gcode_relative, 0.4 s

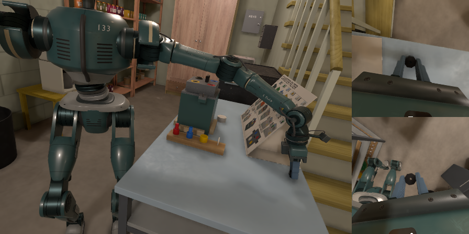R 335 -315 315, 0 0 -100, 35 -94 0, 27. L 406 729 22, 13 21 -97, 85 -53 0, 27. Base. Camera 896 149 433, -89 23 -39, 19 97 13

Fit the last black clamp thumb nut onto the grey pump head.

T1 G91 G1 X0.0 Y0.0 Z0.0 A0.0 B0.0 C0.0 S18.2
T2 G91 G1 X-2.5 Y-30.9 Z37.1 A0.0 B0.0 C-0.2 S17.9
